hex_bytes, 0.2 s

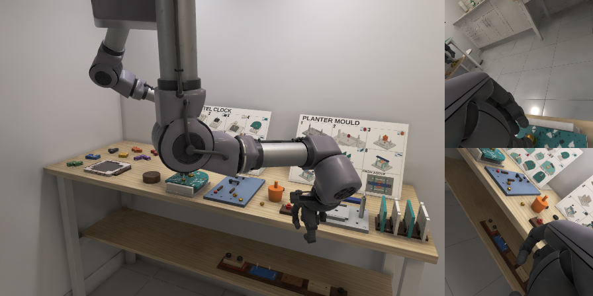R 211 426 692, -2 100 2, -6 -2 100, 20, tips 15 22 108, 23 71 110, 5 43 74, -11 40 66, -27 38 59. L -140 427 1118, -2 100 -1, -29 0 96, 12, tips 15 -33 124, 22 -60 125, 5 -61 126, -11 -40 66, -27 -38 59. Base. Camera 511, 1 28 96, 100 -2 0

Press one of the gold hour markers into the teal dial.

800800800800800800C9C8008008008008008008008008008008008008008008008037FF8088017EB7FEE207FF7F27FE8028147FE80081B7FF800800800800800800800800800
